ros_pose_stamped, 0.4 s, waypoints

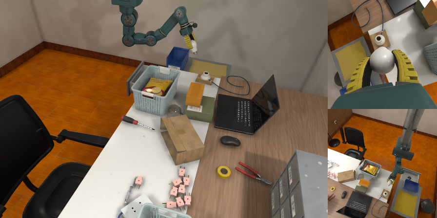R 457 -57 684, 47 -15 -87, -30 -95 0, 53. Base. Camera 495 -1613 1439, -10 75 -66, 98 17 4
pose: {position: {x: 0.4570, y: -0.0570, z: 0.6841}, orientation: {x: 0.956, y: -0.146, z: 0.252, w: 0.038}}
gripper: {position: 0.0532}
base: {forward: 0.0000, left: 0.0000, turn_left: 0.000}

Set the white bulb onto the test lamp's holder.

pose: {position: {x: 0.5733, y: -0.0718, z: 0.6102}, orientation: {x: 0.986, y: -0.164, z: 0.013, w: 0.005}}
gripper: {position: 0.0455}
base: {forward: 0.0000, left: -0.0001, turn_left: 0.000}
